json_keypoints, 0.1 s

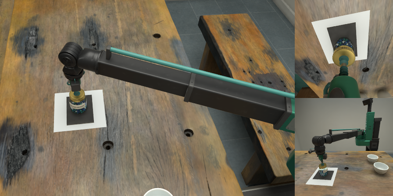R 477 948 101, 0 1 -100, 6 -100 -1, 0. Camera -321 886 977, 64 -17 -75, -18 -98 7
{"arm": {"points": [477.1, 947.0, 220.7, 476.1, 957.6, 100.7, 477.3, 937.7, 100.6]}}

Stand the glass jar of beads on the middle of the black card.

{"arm": {"points": [475.7, 947.0, 214.0, 475.5, 956.9, 94.0, 476.8, 937.0, 94.0]}}
